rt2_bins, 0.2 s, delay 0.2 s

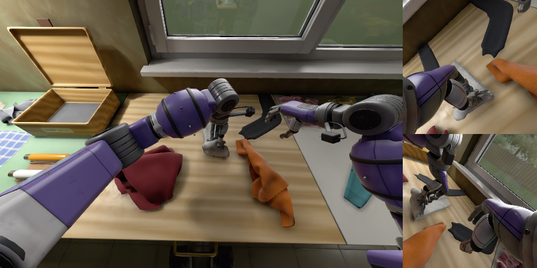R 470 -263 932, 15 8 -98, 87 46 17, 55, tips 15 12 124, 21 82 126, 4 82 125, -12 82 122. L 463 -71 849, -45 6 -89, -88 11 46, 6, tips 16 -32 125, 21 -53 126, 5 -53 125, -13 -48 121. Base. Head 0 53. Camera 165 0 1293, 61 0 -79, 0 -100 0

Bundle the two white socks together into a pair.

0 128 128 128 128 128 128 107 128 128 128 128 128 128 128 128 128 128 128 128 137 127 122 130 141 129 255 128 128 128 128 128 128 128 128 128 128 128 128 128 128 128 128 128
